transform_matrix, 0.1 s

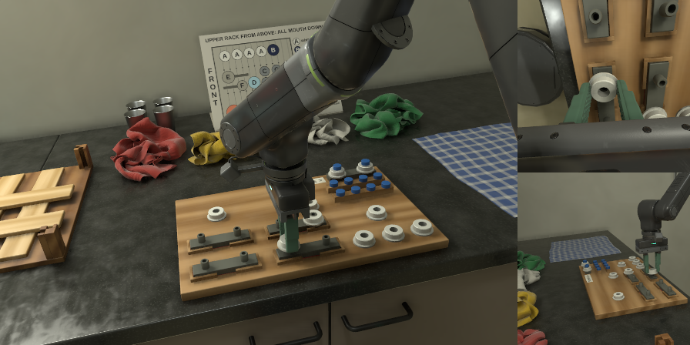R 501 319 918, 0 0 -100, 97 22 0, 32. Base. Camera -99 319 1375, 88 6 -48, 3 -100 -8
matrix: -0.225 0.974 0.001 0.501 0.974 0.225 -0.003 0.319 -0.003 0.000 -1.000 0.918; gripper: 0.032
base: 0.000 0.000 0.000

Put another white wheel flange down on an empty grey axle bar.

matrix: -0.225 0.974 0.001 0.501 0.974 0.225 0.000 0.319 0.000 0.001 -1.000 0.918; gripper: 0.000
